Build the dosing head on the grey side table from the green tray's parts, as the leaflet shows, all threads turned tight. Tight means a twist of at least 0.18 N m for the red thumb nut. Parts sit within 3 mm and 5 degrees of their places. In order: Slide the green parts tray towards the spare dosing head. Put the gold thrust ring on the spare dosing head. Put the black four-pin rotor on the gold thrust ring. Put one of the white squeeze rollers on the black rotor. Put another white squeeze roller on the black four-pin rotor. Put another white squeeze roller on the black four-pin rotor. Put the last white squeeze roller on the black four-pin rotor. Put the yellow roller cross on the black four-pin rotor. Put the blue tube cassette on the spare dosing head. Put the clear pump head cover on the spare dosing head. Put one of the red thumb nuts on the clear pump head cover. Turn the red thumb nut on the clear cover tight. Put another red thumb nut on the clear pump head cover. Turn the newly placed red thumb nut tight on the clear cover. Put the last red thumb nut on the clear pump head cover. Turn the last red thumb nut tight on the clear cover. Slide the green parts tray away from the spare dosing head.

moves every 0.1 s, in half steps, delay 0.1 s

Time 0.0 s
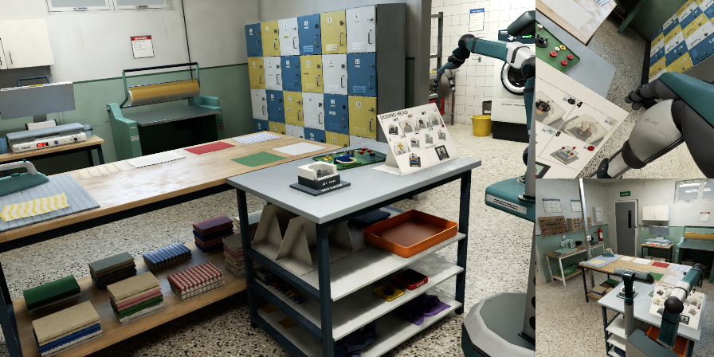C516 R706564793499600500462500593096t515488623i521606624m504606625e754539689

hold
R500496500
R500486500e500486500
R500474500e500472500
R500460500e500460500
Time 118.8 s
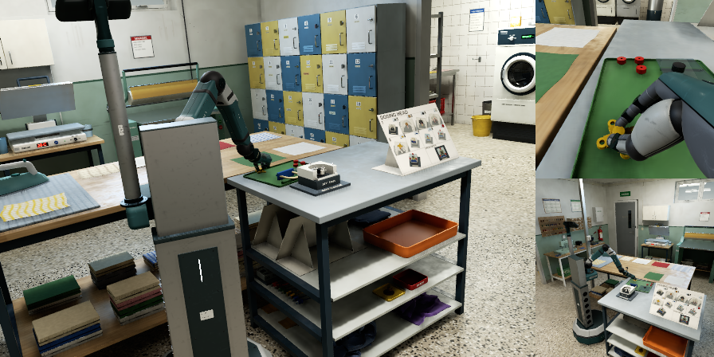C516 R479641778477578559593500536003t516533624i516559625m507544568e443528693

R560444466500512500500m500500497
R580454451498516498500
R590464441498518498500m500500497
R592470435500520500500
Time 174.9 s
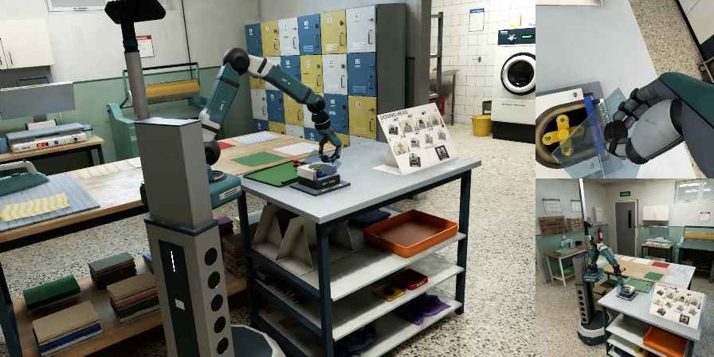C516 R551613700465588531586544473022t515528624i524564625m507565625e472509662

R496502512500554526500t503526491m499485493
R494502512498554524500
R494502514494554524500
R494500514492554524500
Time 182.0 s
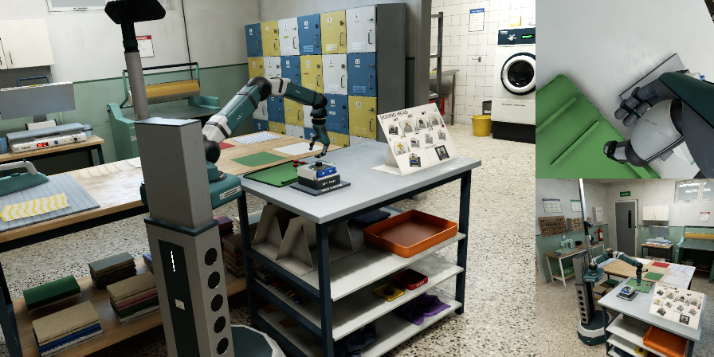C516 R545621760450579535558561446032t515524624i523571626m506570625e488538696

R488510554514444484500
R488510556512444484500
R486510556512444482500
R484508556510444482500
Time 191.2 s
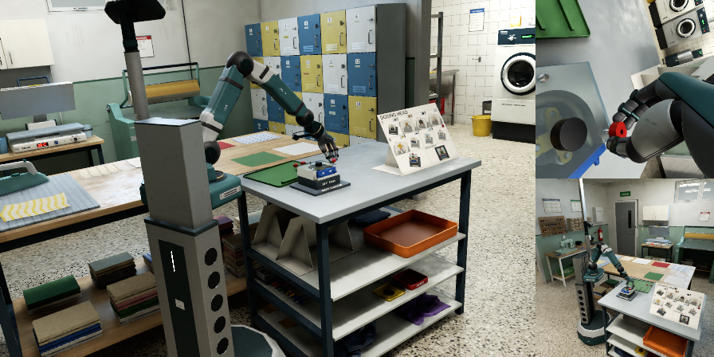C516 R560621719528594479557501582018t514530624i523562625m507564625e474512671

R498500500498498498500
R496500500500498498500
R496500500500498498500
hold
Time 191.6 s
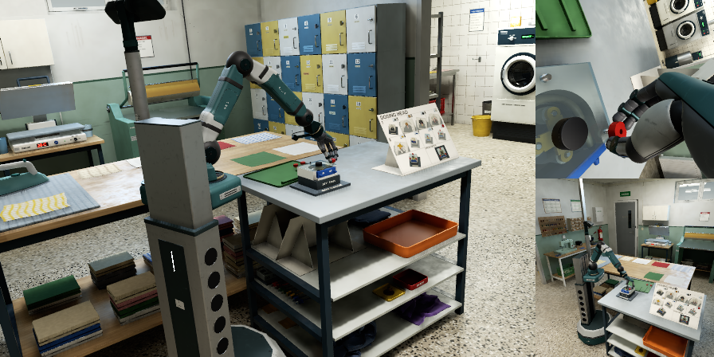C516 R559620719530593479556501583018t515530624i523562625m507564625e474512671

hold
hold
R502502502
hold
R500504500
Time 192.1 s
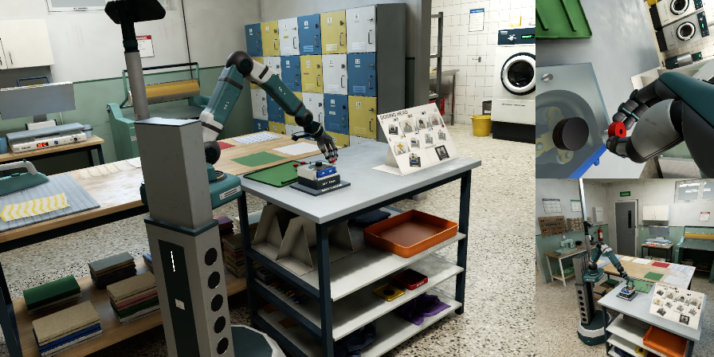C516 R559621719530593479555501583018t515530624i523562625m507564625e474512671

R500504500
hold
R500502500
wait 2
Rt500505499i500498499m500498499
Rt500499500i500499500m500499500
Rt500498500i500502500m500502500
Rt500496500i500504500m500504500
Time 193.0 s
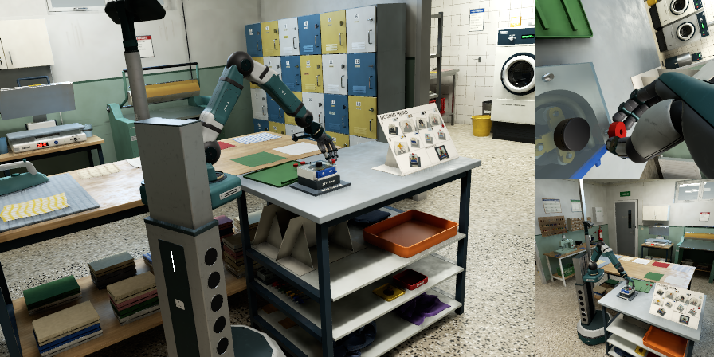C516 R559621719530593479555501583020t515529624i524563625m507564625e474512671

Ri500504500m500504500
Ri500504500
R500500500
hold
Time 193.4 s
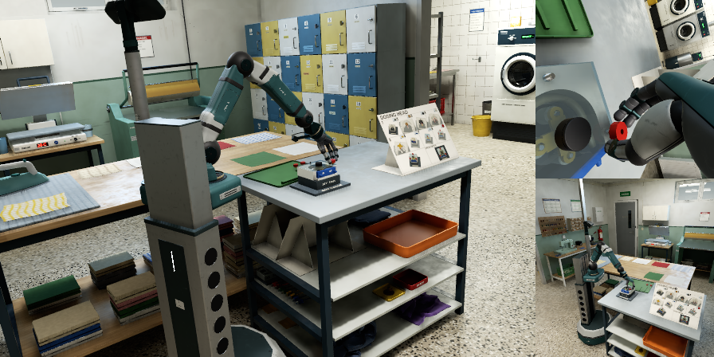C516 R559621719530593479555501583028t515525624i523568625m507569625e474512671

R500500502502504502500i500501500
R502498504508512508500
R502498506514520512500
R500500506516524514500
R498500506516526516500
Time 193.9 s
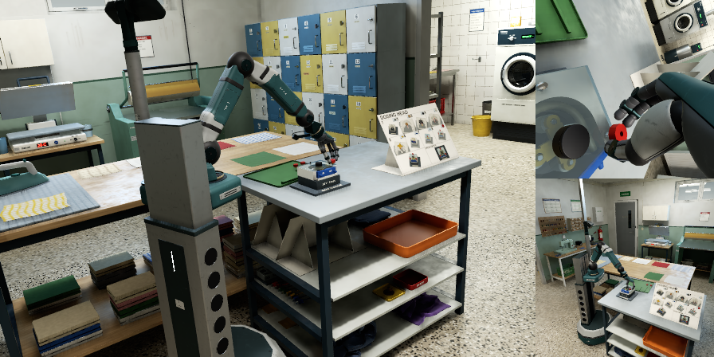C516 R559621720524595482562499579028t515525624i524569625m507569625e474512671

R496498506518528516500
R494498506518528516500
R490498504516528516500
R488500504516526514500
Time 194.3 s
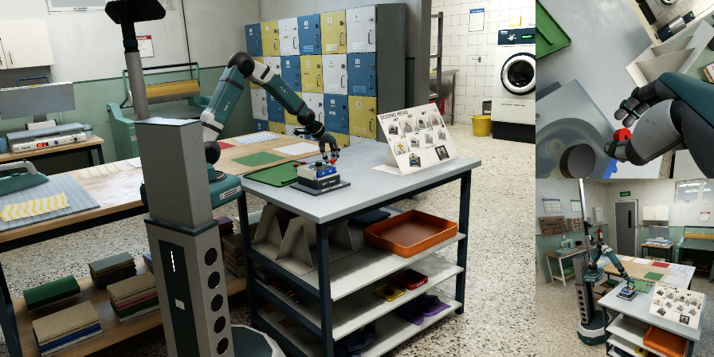C516 R558621722510599491576498565028t515525624i524569625m507569625e475513671

R488500504514524512500
R490500502510518510500
hold
hold
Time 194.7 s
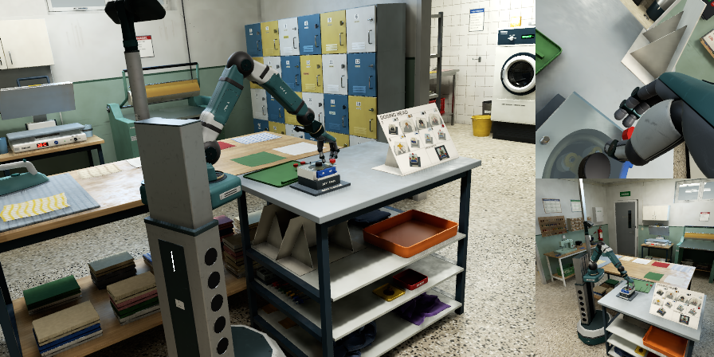C516 R555621723500600499586500551028t515525624i524569625m507569625e474512671

hold
Rt501503500i500499500m500499500
Rt502513497i500495499m499494498
Rt501504500i500499500m500498500
Rt501513497i499493499m500493498
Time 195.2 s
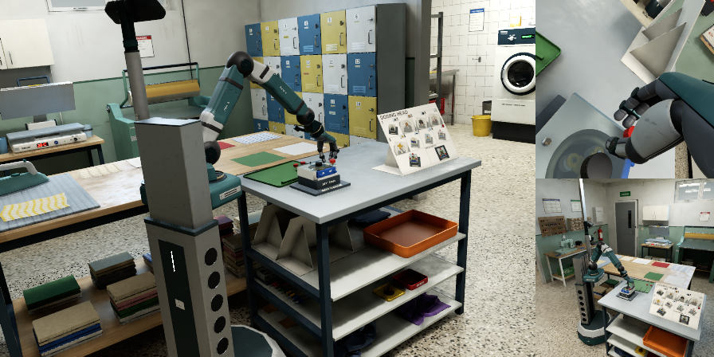C516 R555621723500600500586500550019t516532623i524566625m506567625e474512671

Rt502520493i499489497m500488496
Rt502518493m499489496
R508498490500502500500t499487503i501505501m500502501
R522498470500508500500t498481506i501508503m500505502
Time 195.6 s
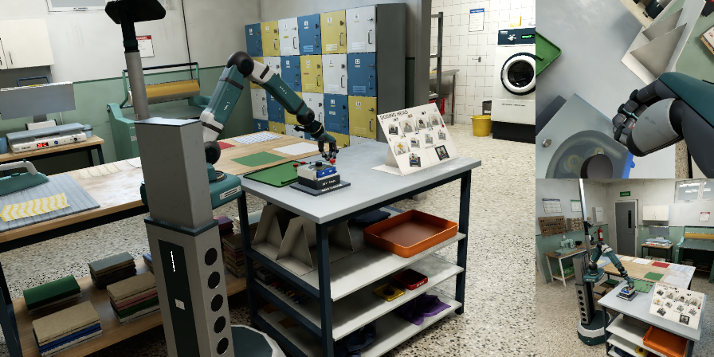C516 R555621723500600500586500551000t517548618i523558623m506561623e474512671

R528498452500512500500m500505502
R522502438500512500500
R522502456500508500500m498497499
R538502494i499494498m499498499
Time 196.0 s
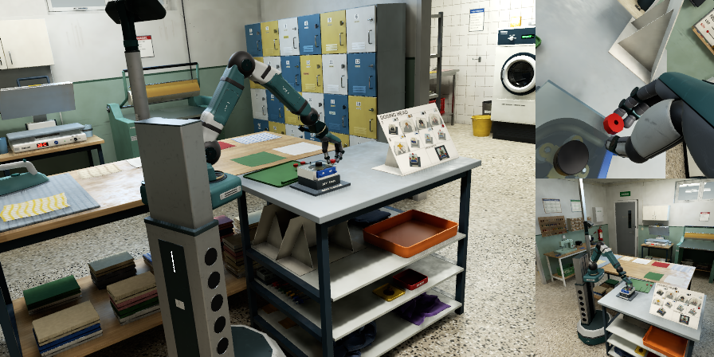C516 R560621715500600500590500544025t515529624i525571627m507567626e475512669

R534500524500498500500i499493498
R502502534500494500500i500498500
R476500536500492500500m501499500
R478500548500490498500t505502500i500501500
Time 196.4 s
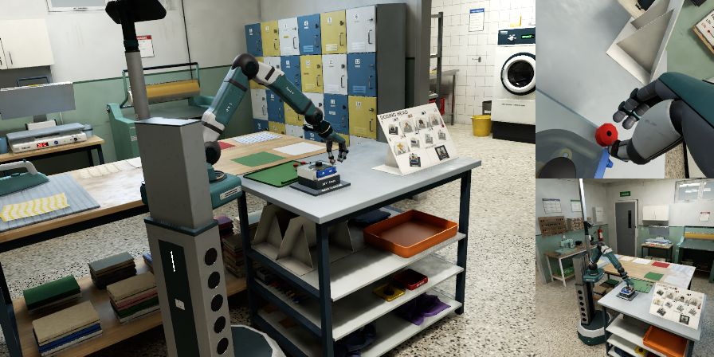C516 R564621718500600500589500546024t509526624i524564625m506566625e478514670

R478500542500492498500t509505500i500501500
R464502516500494500500t509510499
R468500480500500500500t505508499
R498498462502508500500t500502500
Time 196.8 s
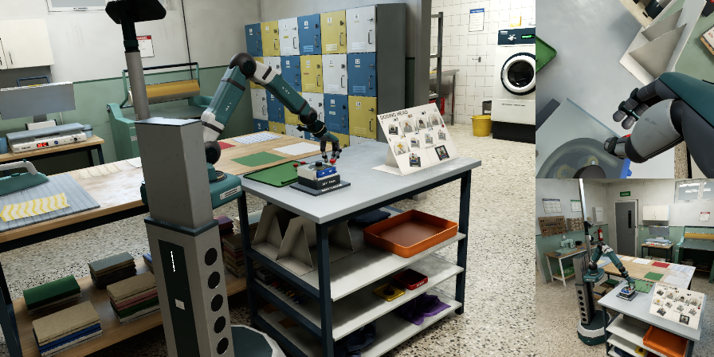C516 R557621724500600499586500551022t517529624i524565625m507565625e476513672

R520500454500512500500t498499500
R520502442500512502500
R522500456500508500500m499494498
R538500494i498494499m499498499
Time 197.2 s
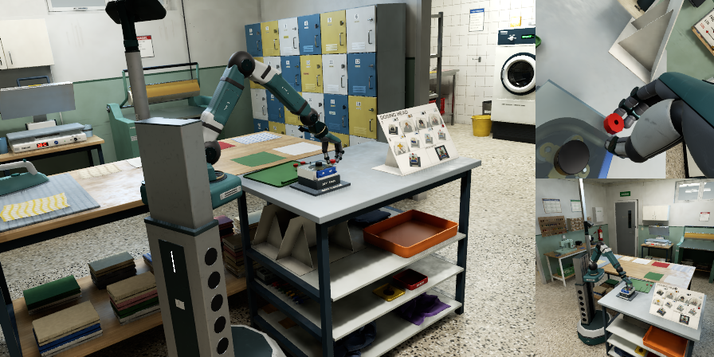C516 R560621715500600500590500544025t516529624i525572626m507566625e475512669

R534502526500498500500i499493499
R502502534500494502500i500498500m500501501
R478500536500492500500
R478500548500490500500i500501500
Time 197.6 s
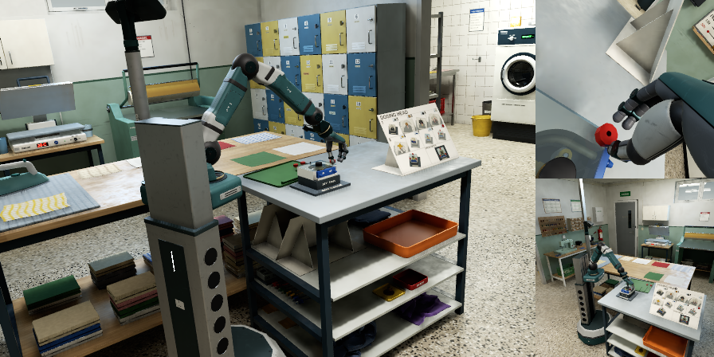C516 R564621718500600500589500546024t509526624i524564626m506565625e478514670

R478500544500492500500t508505500
R464502516500494500500t509511499
R468500480500500500500
R498498460500506500500t500502500
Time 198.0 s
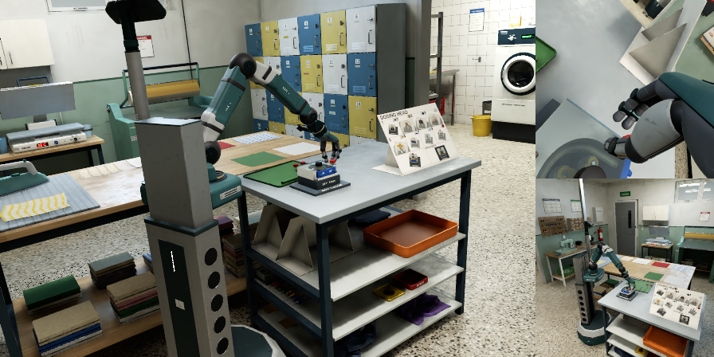C516 R557622724500600499586500551021t517529624i524565625m506565626e476513672

R520500454500510500500t498499500
R520504444500512500500m499495498
R522500458500510500500m499494498
R538500494m500498499
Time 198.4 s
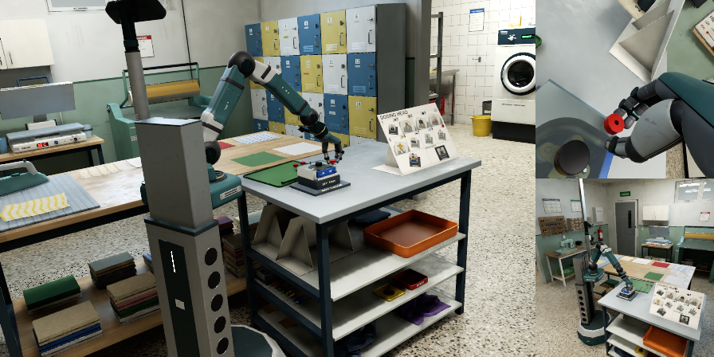C516 R560621715501600500589499545025t516529624i525571626m506566625e475512669

R534502524500498500500i499493499
R502502534500494500500i500498499m500501500
R476498536500492500500
R478500548500490500500i500501500
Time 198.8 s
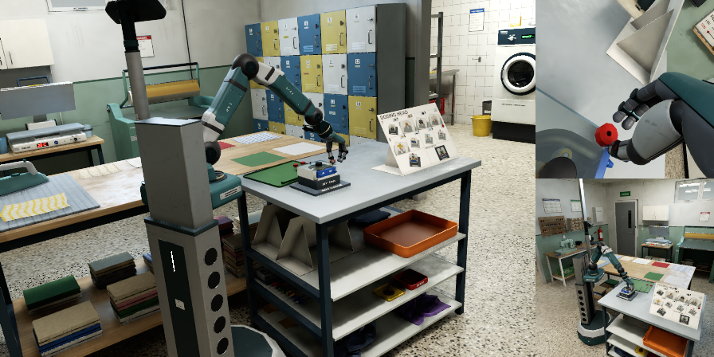C516 R564621718500600500589500546023t509526624i524564625m506565625e478514670

R478500544500492500500t509505500
R466502516500494500500t509510499
R468500480500500500500t505508499
R498498460502508500500t500502500
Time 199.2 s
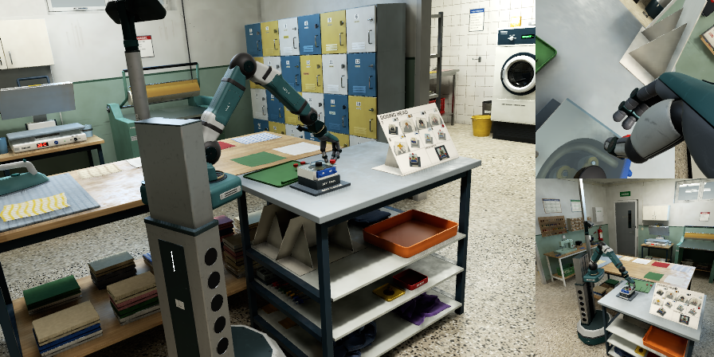C516 R557622724500600499586500551022t517529624i524565625m506565625e476513672

R520500454500512500500t498499500
R520502444500512500500m500495499
R522500458500508500500m500494499
R538500494m500498500
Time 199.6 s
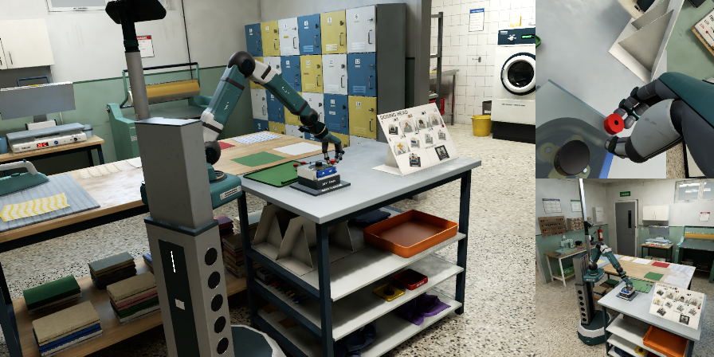C516 R560621715501600500590499544025t516529624i525571626m507566625e475512669

R534502524498498500500i499494499
R502502534500494500500i500498500m500501500
R476500536500492500500
R478500548500490500500i500501500
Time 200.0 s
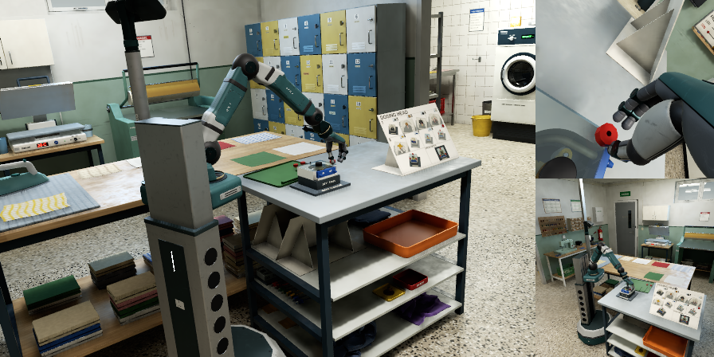C516 R564621718500600500589500546024t509526624i524564625m507565625e478514670

R478500544500492500500t508505500
R466500516500496500500t509510499
R468500480500500500500t504508499
R498498462500506500500t500502500
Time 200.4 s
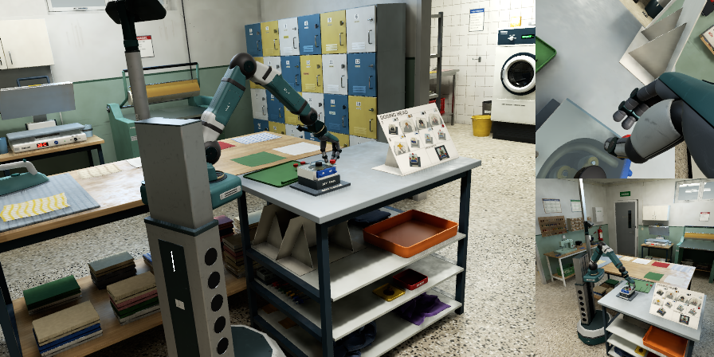C516 R557622724500600500586500550022t517529624i524565625m507565625e476513672

R520502454500510500500t498499500
R520504442500512500500
R520500456500510500500m499495498
R538500494i499494499m499498499
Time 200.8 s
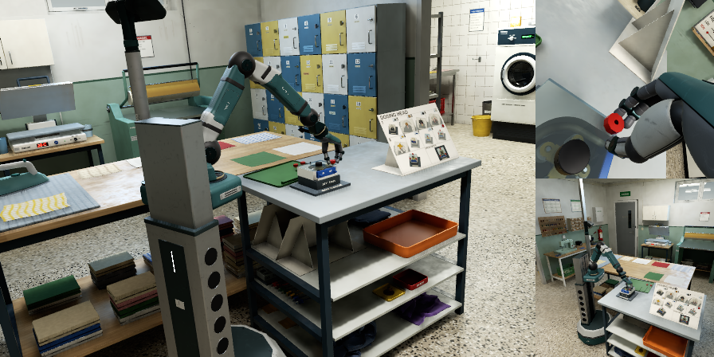C516 R560621715501600500589499545025t516529624i525572626m507566625e475512669

R536502526500498500500i499493499
R502502534500494500500i500498500
R476498536500492500500
R478500548500490500500i500501500
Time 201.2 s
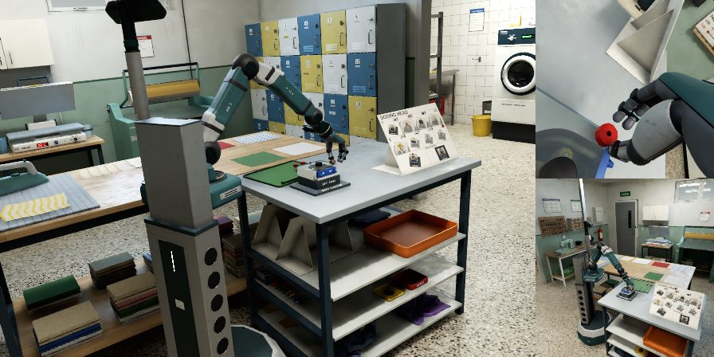C516 R563622718500600500589500546023t509526624i524564625m506565625e478514670

R480502544500492500500t508505500
R466502514500496500500t509510500
R468498480500500500500t505509499
R496496462500506500500t500502500
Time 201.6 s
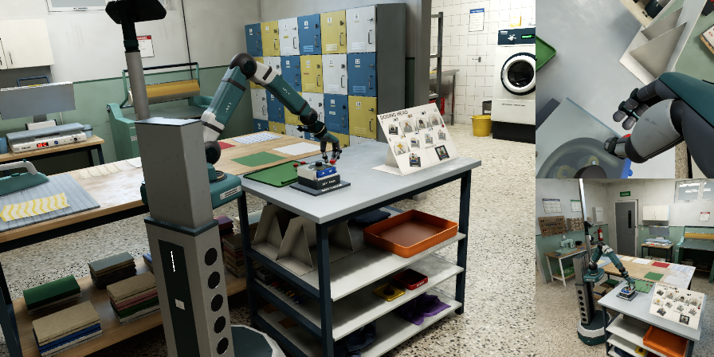C516 R557622724500600500586500550021t517529625i524565625m506565625e476514672

R520500454500510500500t498499500m500499500
R520504442500512500500m500495499
R520500458500510500500m500495499
R538500496t499499500
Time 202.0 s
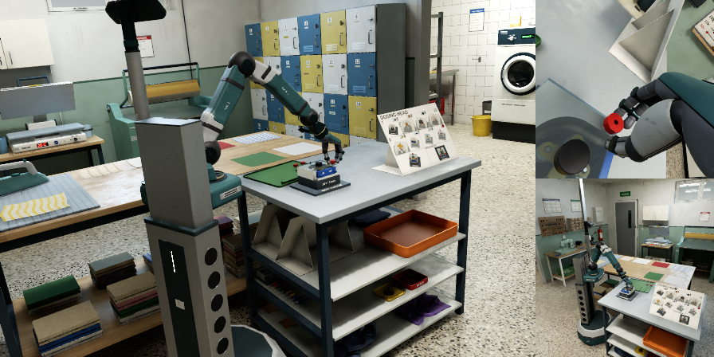C516 R560622715501600500590499545024t516529625i525571626m506565625e475512669

R534502526500498500500i499493499m501500500
R502504532498494500500i500498500m500501500
R478500536500492500500
R478500548500490500500t505502500i500501500
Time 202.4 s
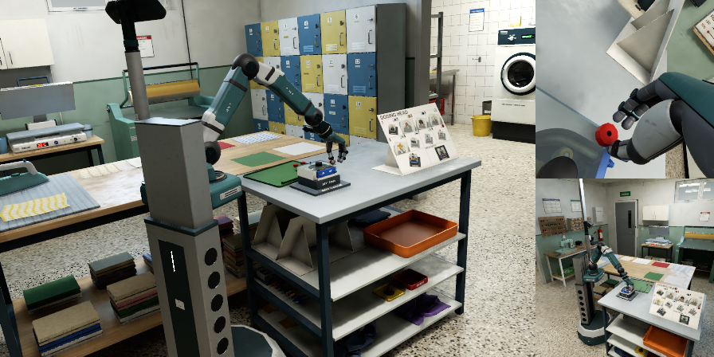C516 R564622718500600500589500546024t509526624i524564625m507565625e478514670

R492500548500492500500t509505500
R500500530t510511499
Rt505511498
Rt500503499
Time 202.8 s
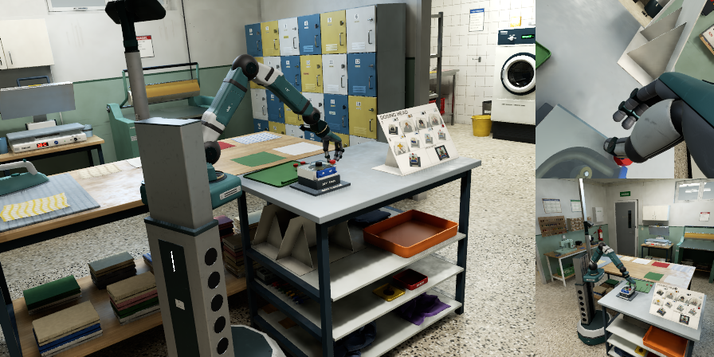C516 R562622726500600500587500550022t517529625i524565625m506565625e478515673

Rt498499500
R488500496
R464500484500498500500
R466500472500500500500t499499500
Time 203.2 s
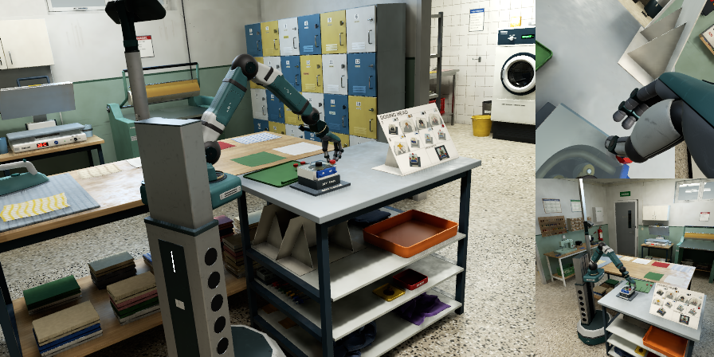C516 R560622725500600500587500550021t516529624i524565625m506565625e478515673

R498500462500506500500
R522502454500510500500
R520502442500512500500m499495499
R522500456500510500500
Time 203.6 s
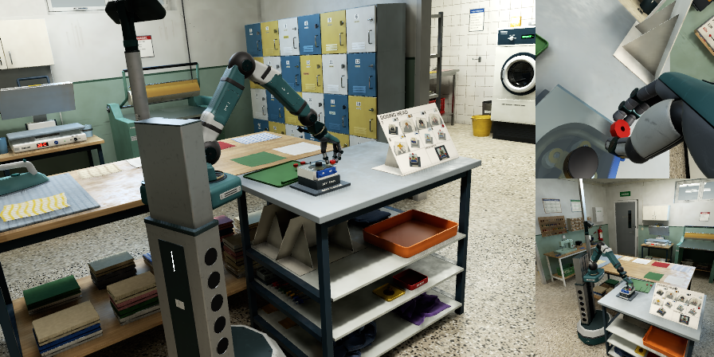C516 R559622718501600500589499547024t516529624i525568626m507568626e475512670

R538502494i499494499
R536502524500498502500i499493499
R502502534498494500500m500501500
R478498538500490500500i499500500
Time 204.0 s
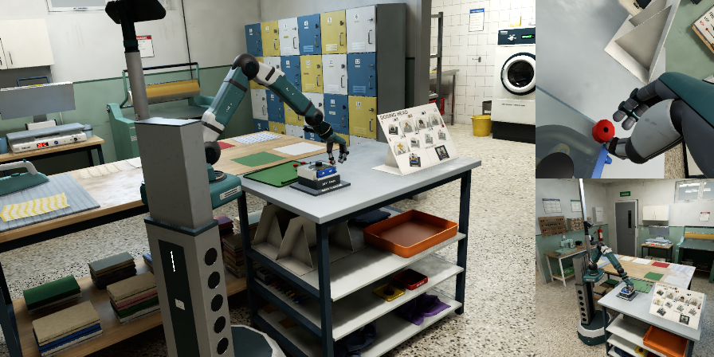C516 R565622717500600500589500545023t513527624i524565625m506565625e479514670

R478498548500490500500i500501500
R480500542500492500500t508505500
R464502514t508510499
R468500482t505509499
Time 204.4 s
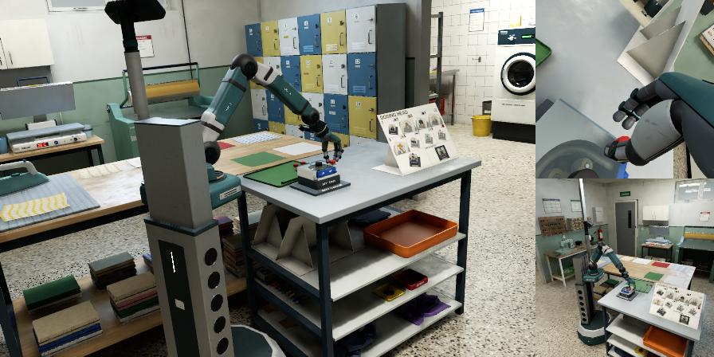C516 R560622725500600499586500550025t515526625i524565625m506566625e477514672

R498498462502506498500t500502500
R520500454500510500500t498499500
R520504442500512502500m500495499
R522500458500510502500m500494498
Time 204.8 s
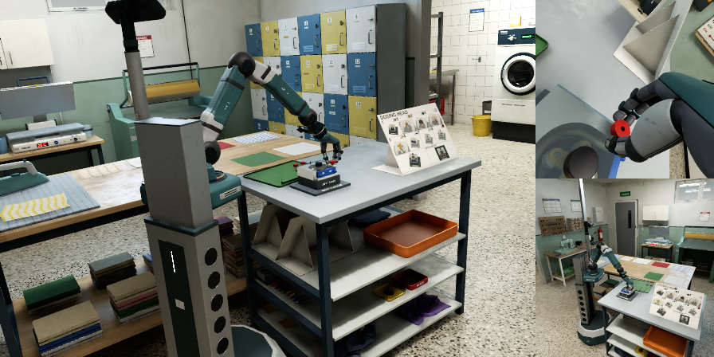C516 R559622718500600500588500547024t516529624i525568626m506569626e475512670

R538500494i498494499m500497499
R536502522500498500500i498492499m499500500
R502502532500494500500i499498499m500501500
R478498536500492498500
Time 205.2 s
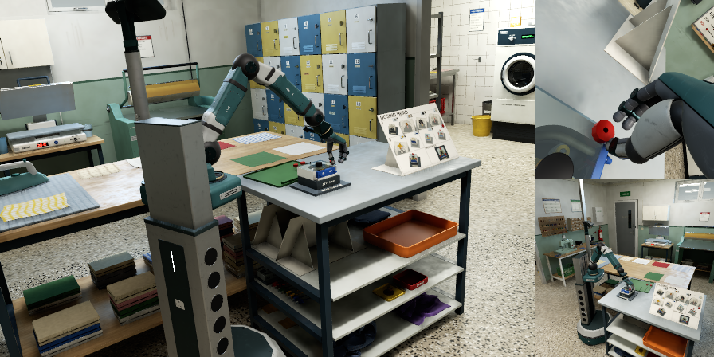C516 R565622717500600500589500545023t513527624i523564625m506565625e479514670

R478498548500490500500t505502500i500501500
R476502544500492500500t511502501
R458500520500494500500t517506501
R464498490500500500500t521513500
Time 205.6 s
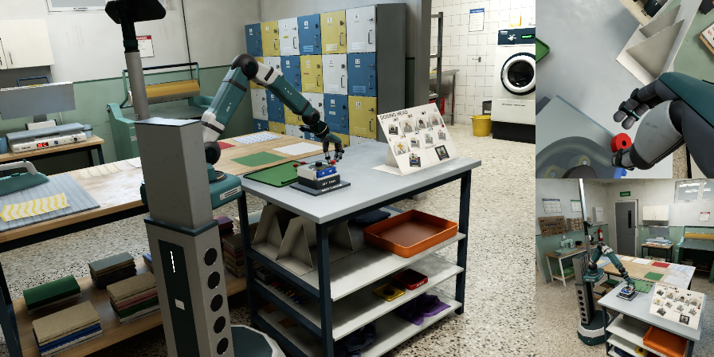C516 R560622724500600500586500550029t508521625i523565625m507565625e478514672

R498498462500508500500t506505499
R524500448502512500500t499500500
R522502442500512500500t496498500
R524500456500510500500m499494499
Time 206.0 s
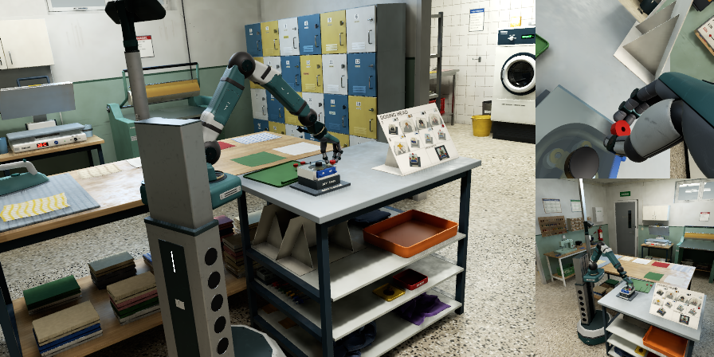C516 R559622718501600500589499546024t518530624i524568626m507569626e475512670

R540500490i499494499m499497500
R534502522500498500500i499493498m500499500
R500502534498494500500i500498499m500501500
R476498538500490500500i500500501
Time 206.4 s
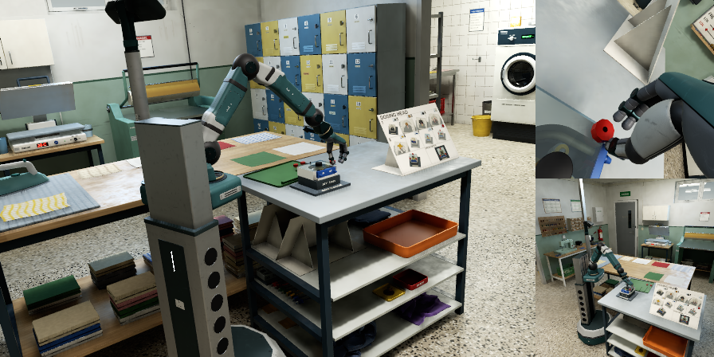C516 R565622717500600500589500545023t513526624i524564625m506564625e479514670

R478500550500490500500i500501501
R492502550500492500500t508504500
R498500534t516509501
R500498516t516516500
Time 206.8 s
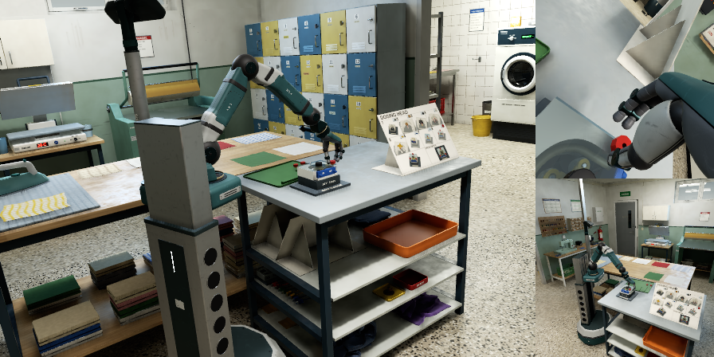C516 R561622725500600499586500550032t510518625i524565626m506565625e478515673

Rt506510499
R500500496t499501500
Rt496498500
Rt496497500
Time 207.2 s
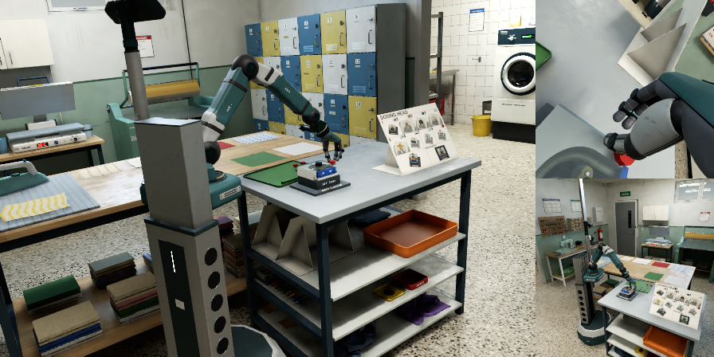C516 R561622726500600500586500550019t518531624i524565626m506565625e478515673

hold
R502500498
hold
R500500500
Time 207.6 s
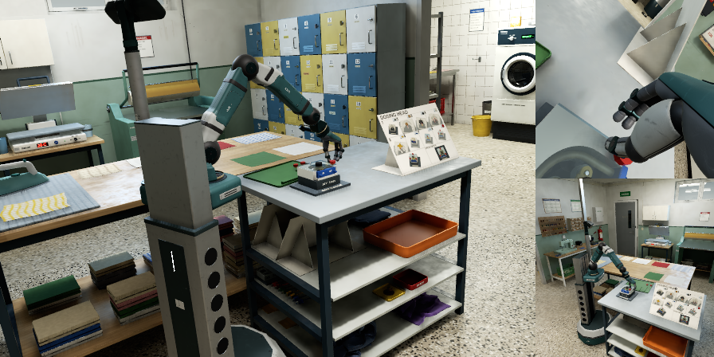C516 R562622725500600500587500550021t516529624i524565626m506565625e478515673

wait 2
R496500496496494496500t500495500i500504500m500504500
R494500492492486492500
R490498488488480490500
R490498486486476488500t499498500
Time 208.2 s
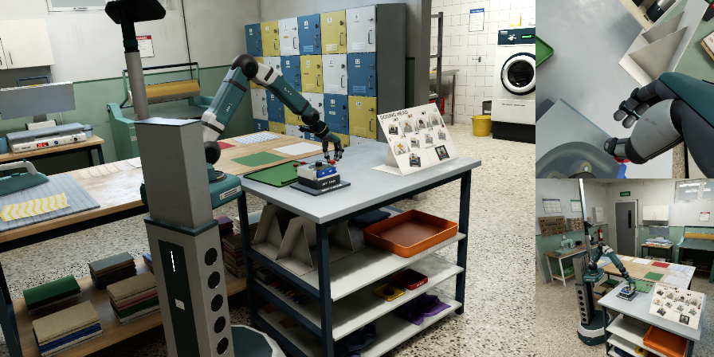C516 R561622725503600497584499554027t516526624i524568626m506568625e478515673

R492500486484474486500
R494502488484474486500
R496500488484476488500t498500500
R498500488486478488500t499500500
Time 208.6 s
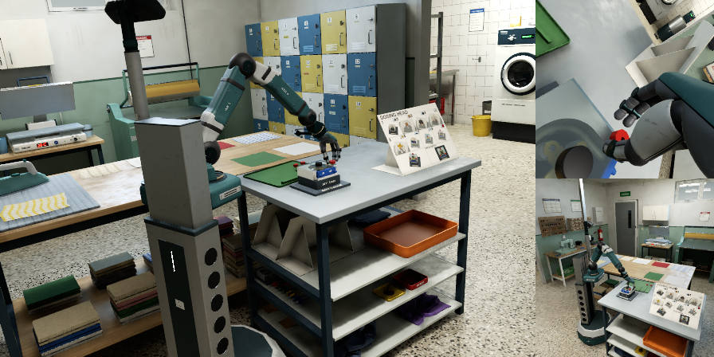C516 R560622722514598488573498568030t516524624i524569626m506569625e476513672

R500500490488482490500
R500500492490486492500
R500500496494492494500
R500500498498496498500
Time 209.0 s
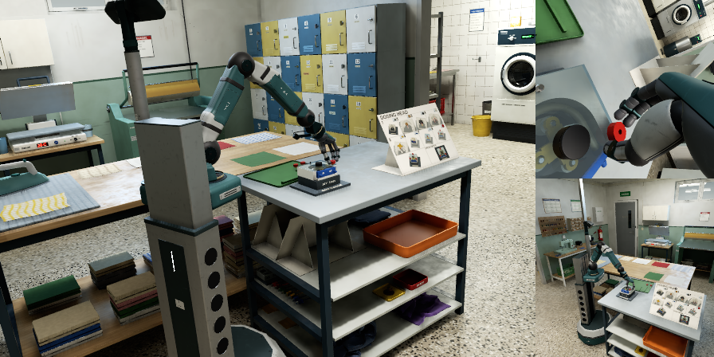C516 R560622719523596482563500578030t515524624i524569626m506569625e475512671

hold
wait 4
R500500502
hold
hold
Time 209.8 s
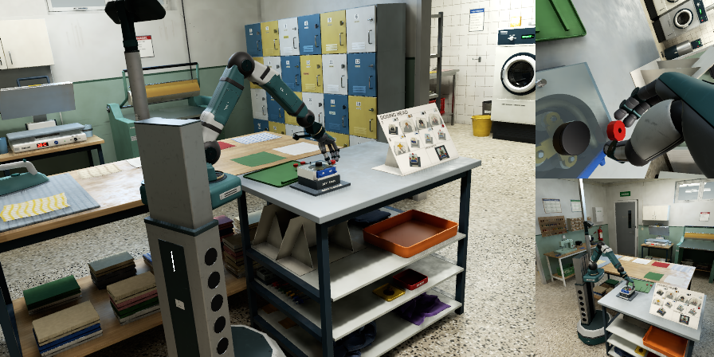C516 R560622719524595481562500579030t515524624i524569626m506569625e475512671

hold
Rt500505500i500494500m500495500
hold
Rt500505500i500494500m500495500
Rt500502500i500494500m500495500
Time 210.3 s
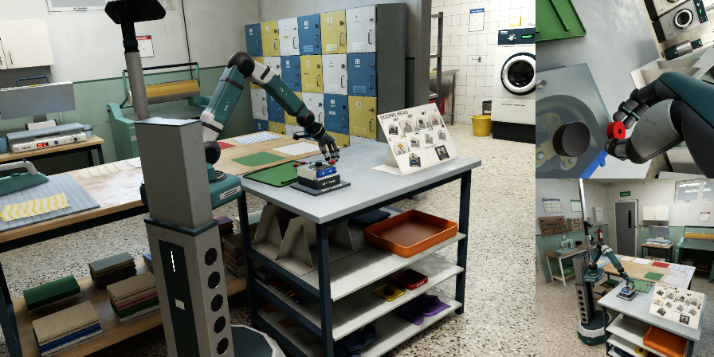C516 R560622719524595481562500579022t515527625i524564626m506565625e475512671

Rt500499500i500499500m500495500
Rt500501500i500498500m500499500
Rt501512497i499494498m500497498
Rt502521493i498489496m499493496
Rt502520494
Rt502519494i498489496m500491497
R500500500504506504500t502519494i498488496
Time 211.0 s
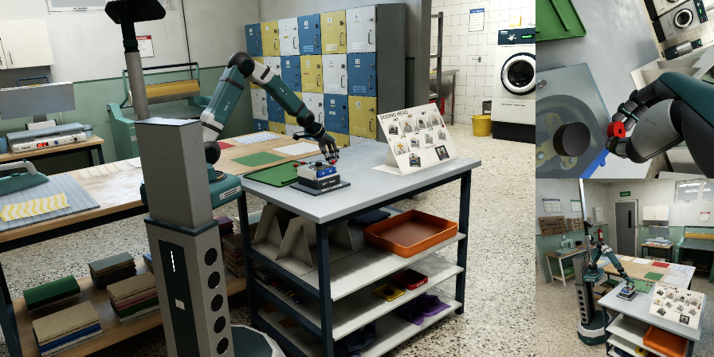C516 R560622719524595481562500579018t515529624i524562626m506562625e475513671

R502498500510516510500t503520494
R502498498514526514500m499491496
R502498498516528516500t503522493m499490496
R502498498516528516500t504523492i498488496
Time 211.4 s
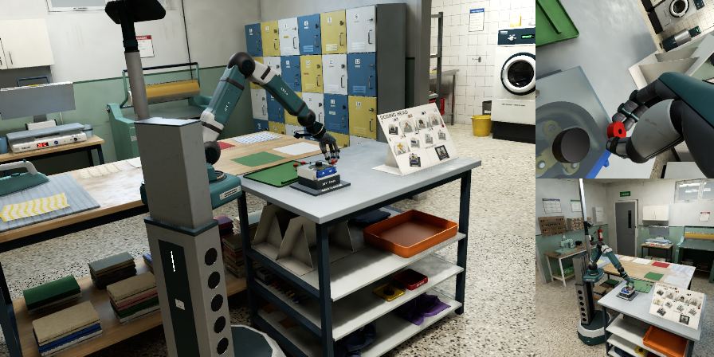C516 R560622719517597485570499572018t514529624i524561625m507562625e475513671

R502500498516528514500t505525491i498487496m499489495
R502500498516528512500t506526491m499488495
R502498496518530512500
R502498496514524508500t508526491m500487495
